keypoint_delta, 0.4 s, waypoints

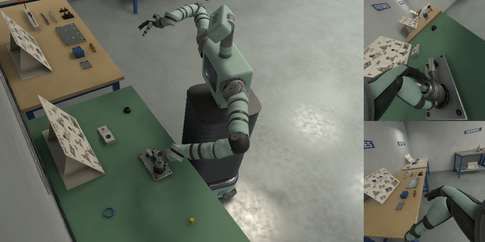R -157 1087 1697, -72 62 -32, -31 13 94, 81, tips 13 -10 103, 18 89 104, 3 90 105. L -9 1347 928, 0 100 0, 86 0 -51, 45, tips 13 -11 105, 20 -70 106, 6 -68 106. Base. Camera 2235, 6 74 67, 100 -8 0

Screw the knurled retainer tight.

R500500500500500500500500500 L500501500470500495531500505t501483497i499511499m499509498 B500500500
